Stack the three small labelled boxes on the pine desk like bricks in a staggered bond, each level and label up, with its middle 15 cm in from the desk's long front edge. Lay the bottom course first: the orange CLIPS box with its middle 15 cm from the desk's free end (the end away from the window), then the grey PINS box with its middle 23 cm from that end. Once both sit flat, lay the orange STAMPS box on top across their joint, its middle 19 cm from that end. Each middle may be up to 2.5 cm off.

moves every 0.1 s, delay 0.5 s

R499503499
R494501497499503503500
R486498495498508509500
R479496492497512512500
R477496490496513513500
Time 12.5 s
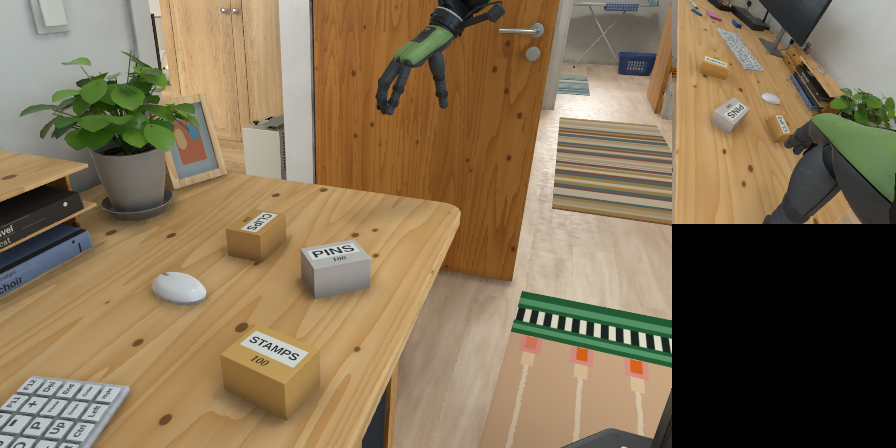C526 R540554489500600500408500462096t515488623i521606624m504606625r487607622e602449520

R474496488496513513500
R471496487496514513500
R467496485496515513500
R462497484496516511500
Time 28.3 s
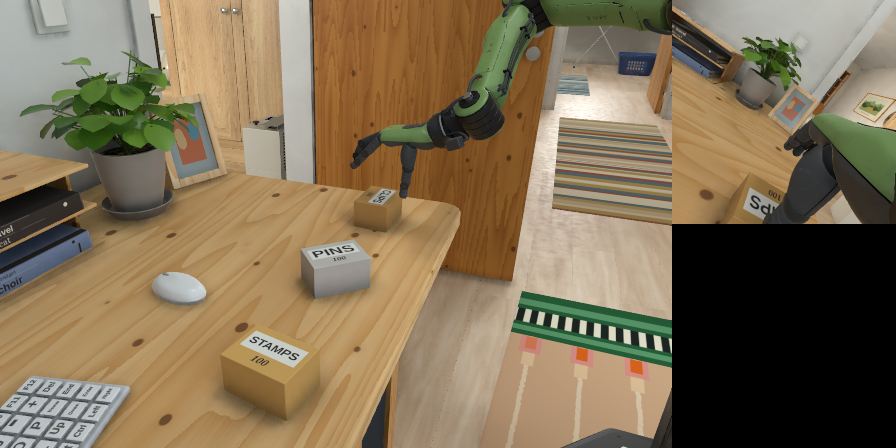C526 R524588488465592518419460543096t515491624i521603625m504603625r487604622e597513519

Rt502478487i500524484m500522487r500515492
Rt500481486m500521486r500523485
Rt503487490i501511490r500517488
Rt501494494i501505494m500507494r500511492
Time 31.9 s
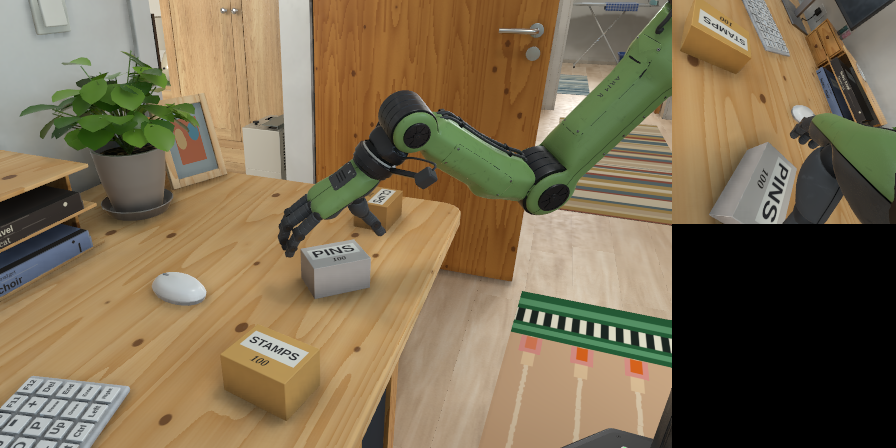C526 R502594430498595531404507472096t515472614i521621615m504622616r487622612e586577450

R500505499t500503502i500493502m500489501r500489501
Ri500506498m500488500r500488500
Rm500493500r500488500
Rt500509503i500494501m500501500r500499500
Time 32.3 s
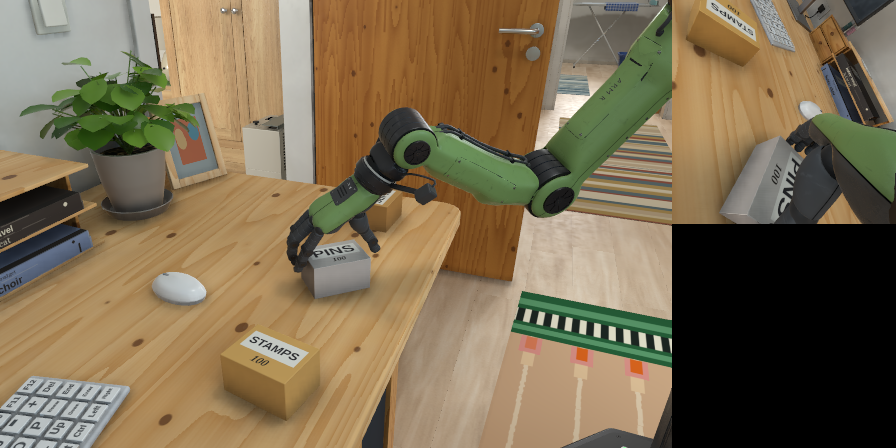C526 R503601431498595531404507472096t515483620i521609623m504609624r487611620e589579451

Rt499517505i500487503m500501500r500499500
Rt499522505i500486502m501500500
Rt500518504m501496500
Rt500516504i499493501m500495500r501496501
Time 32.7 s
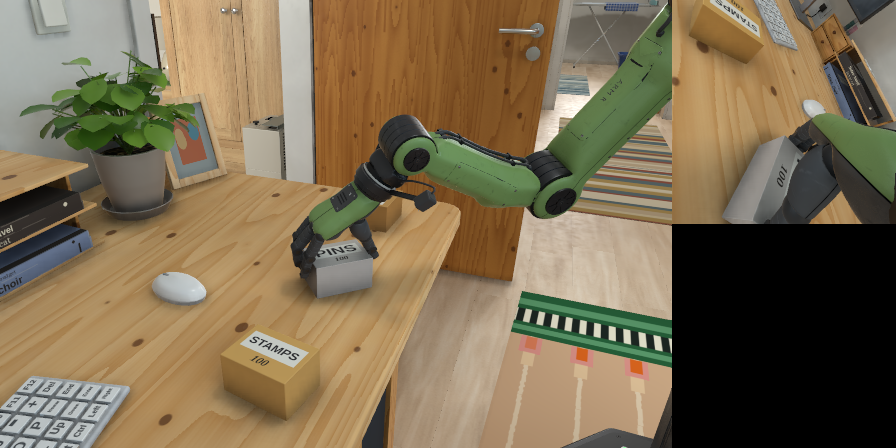C526 R503603431498595531404507472096t515483621i521604624m504597625r487597621e590579451

Ri499492501r501495501
Rt500513503
Rr501496501
hold
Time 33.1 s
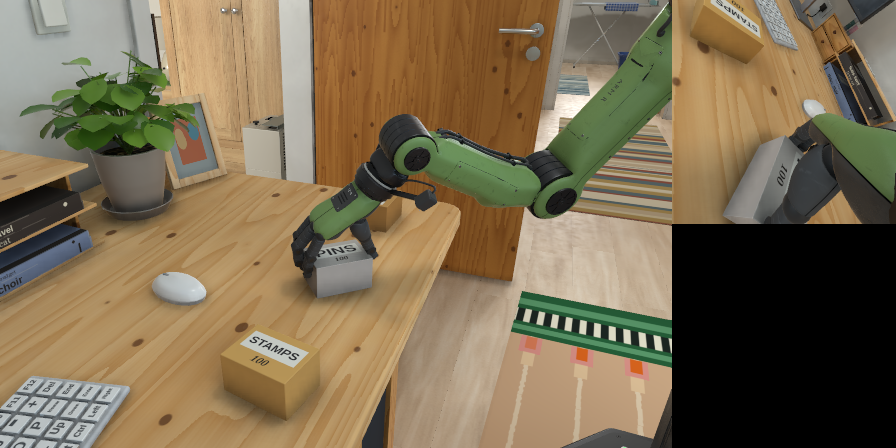C526 R503603431498595531404508472095t514488623i521597625m504599625r487598621e590579451

hold
hold
hold
R500501499
R499500499
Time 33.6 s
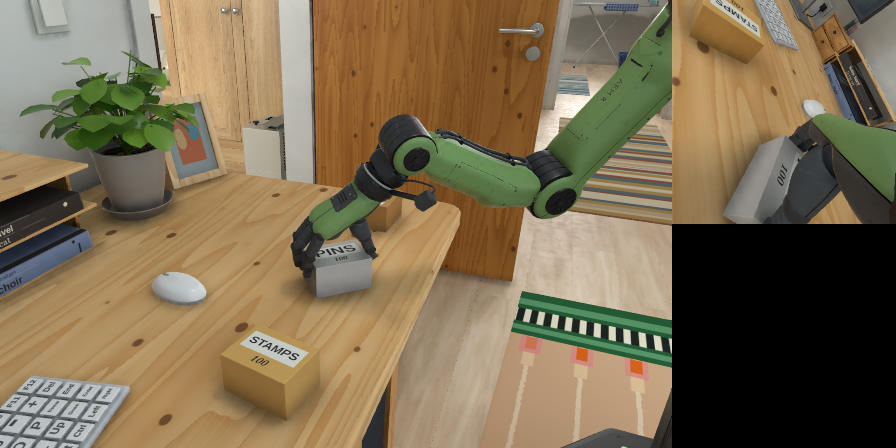C526 R503603431498595531404508472094t515488623i521597625m504598625r487598621e590579451

hold
Rt498513503r500497500
hold
hold
R501491504500503500500
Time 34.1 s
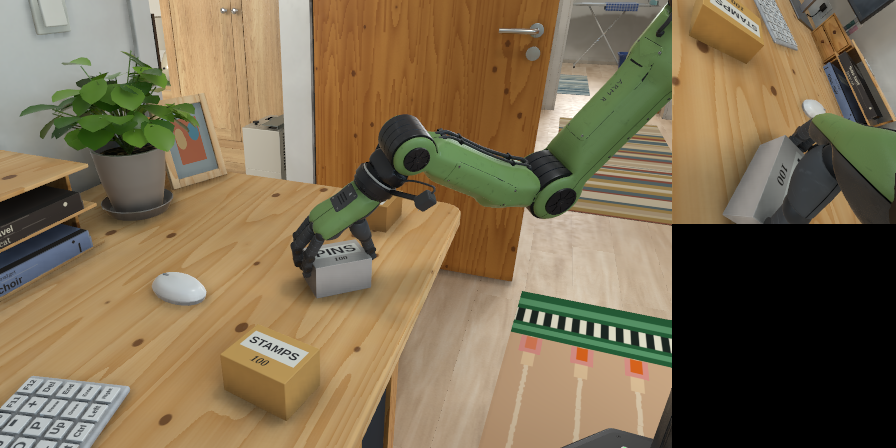C526 R503603431498595531404507472094t515488623i521597625m504598625r488598622e590579451

R503483510499507500500
R504482519499512500500
R506490526499516498500
R507496530499518498500
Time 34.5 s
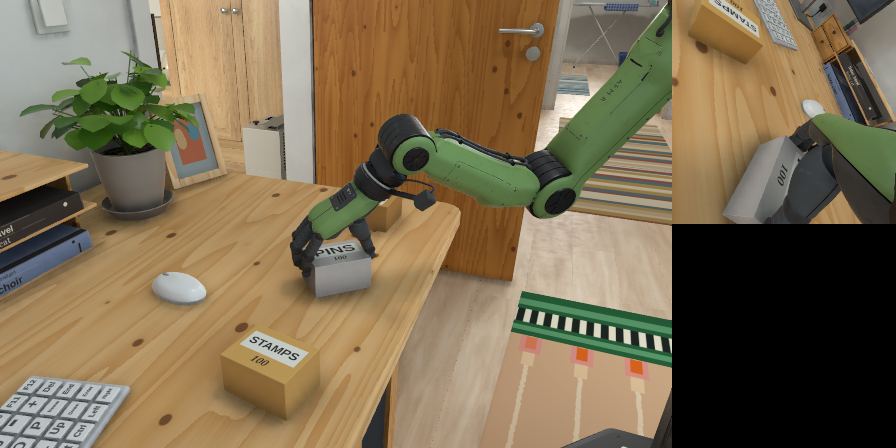C526 R503603431498595531404507472094t514488623i521597625m504598625r487598621e589579451

R507499530499518499500
R507501530499518499500
R507502529499518499500
R507503529500518499500
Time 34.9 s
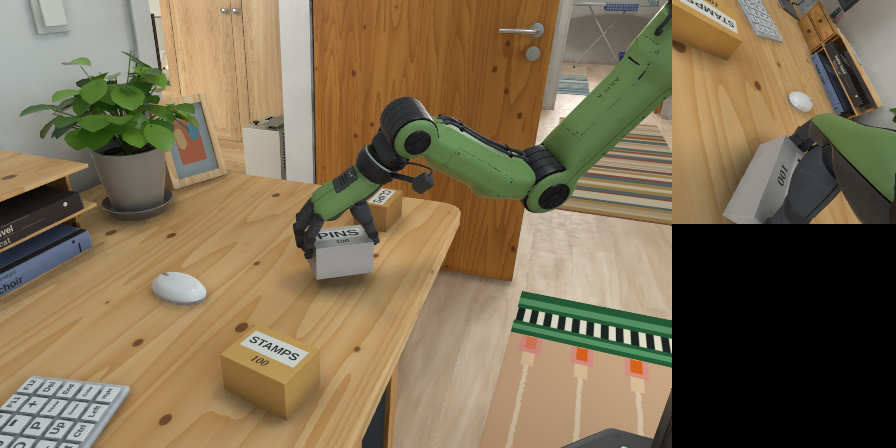C526 R504597435501595530402507480094t514488623i521597625m504598625r487598621e588578454

R507503530500518500500
R507504530501518500500
R508506530501517500500
R508508528502514500500
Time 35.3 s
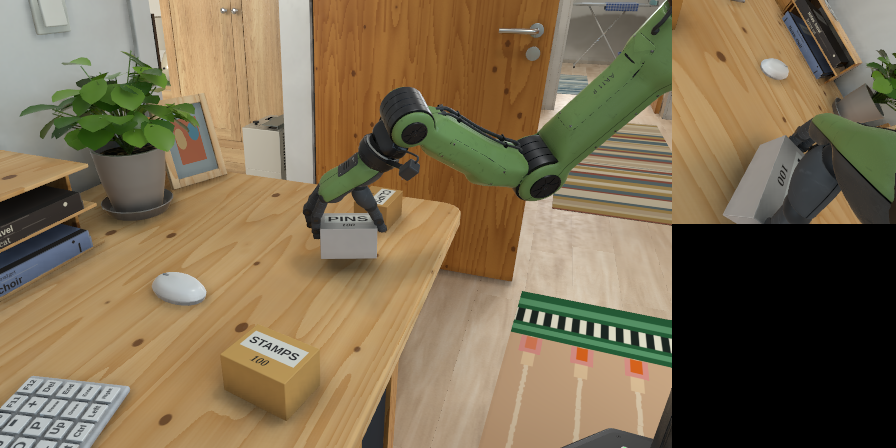C526 R508596448511596526401509509094t514488623i521597625m504598625r487598621e588576462

R507510524502511500500
R504507515t499512503m501495501r501496501
R501503506501502500500
hold
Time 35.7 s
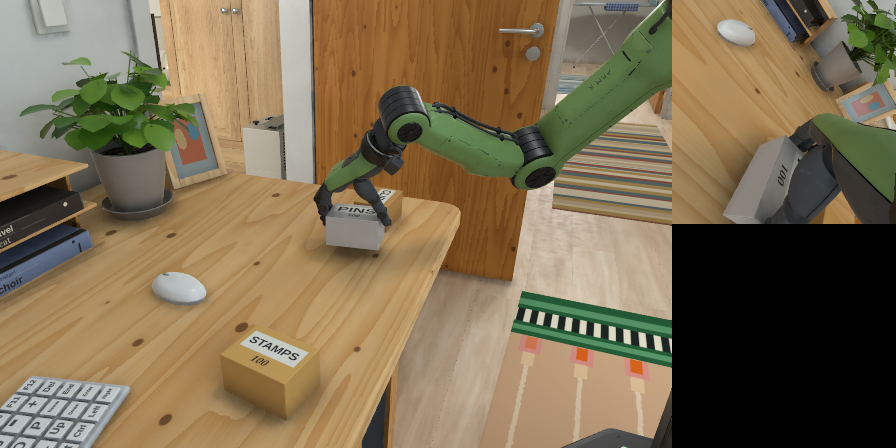C526 R511597460518596522406509534094t514488623i521597625m504598625r487598621e589574470

hold
R502505501
R504509502
R504510502
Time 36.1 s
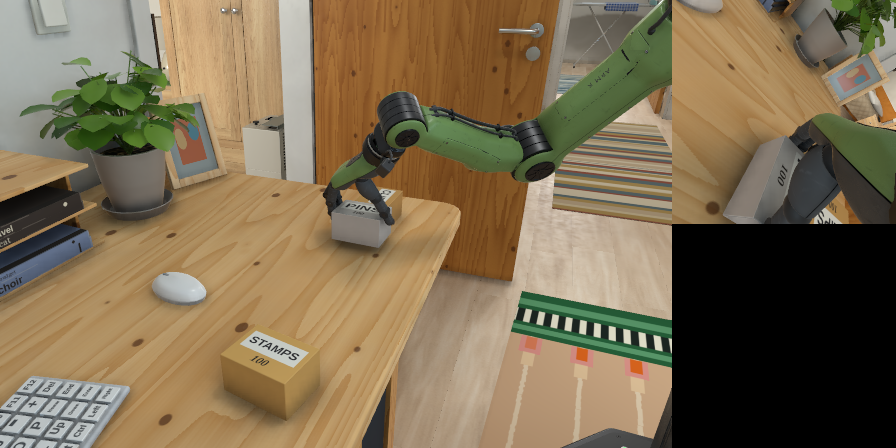C526 R514600469520595522412508546095t514488623i521597625m504598625r487598622e591573475

R501507501
R500505500
R500504499500500500500
R500504499i500493502m500496500r500497500
hold
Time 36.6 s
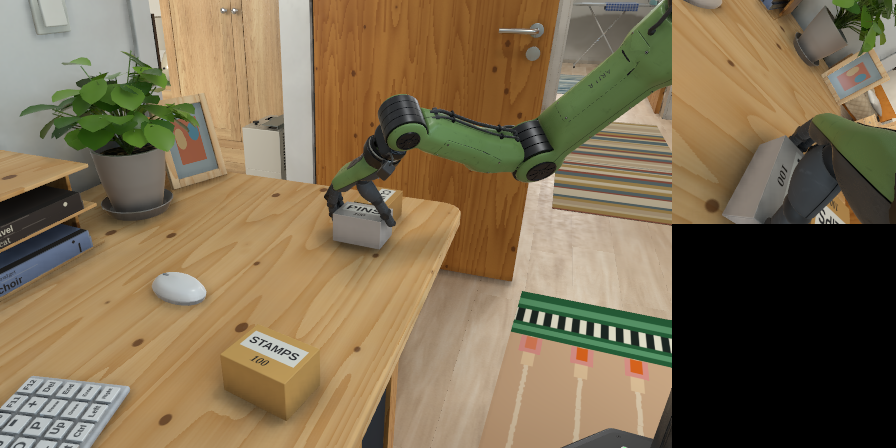C526 R514602469521595522412508546095t514487623i521597625m504598626r488598622e592573476

Rt499509503i500495501m500497500r500498500
Rt500503501i500498500m500499500r500499500
R500503499t500500499i500501499m500501500r500501500
Rt500499499i500502500m500502500r500502500
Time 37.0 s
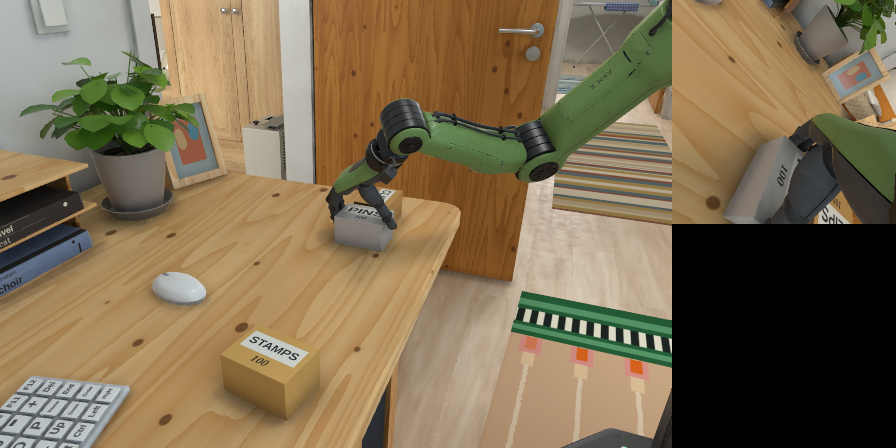C526 R515603470520595522412508546095t514487623i521597625m504598626r488598622e593573477

R500502499t500497498i500503500m500504500r500503500
R500500498t500496497m500505500r500505500
R500498498t500492496i500516493m500514495r500515495
R500491499m500513495
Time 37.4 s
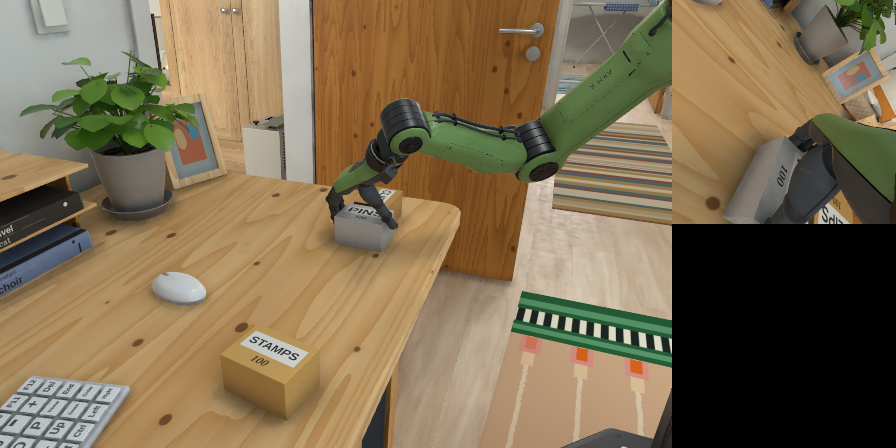C526 R515603470520595522412508546096t514485622i521597626m504598626r487598621e593573477

R500484500501500500500t501498499i500511495
R500480499501500500500
R499481499501500500500
R499489500
